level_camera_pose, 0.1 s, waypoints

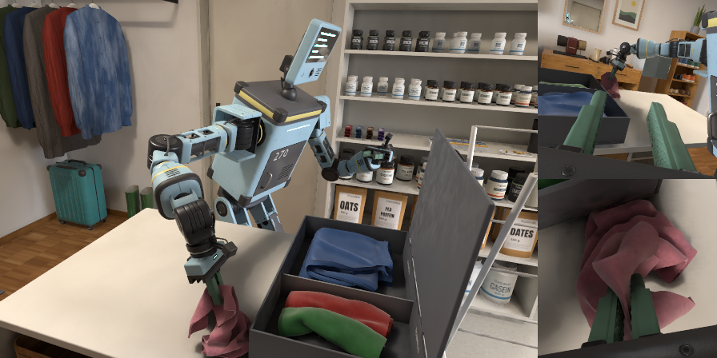R -99 559 689, 28 95 -11, -35 -1 -94, 8. L 436 403 1416, -62 -15 -77, -78 0 63, 40. Base. Camera 1467, 1 35 94, 100 -4 0
R475640422528595489465499406008 L609601604438485423422500563040 B500500500

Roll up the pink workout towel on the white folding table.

R474631424528595489465500406004 L609601604438485423422498563040
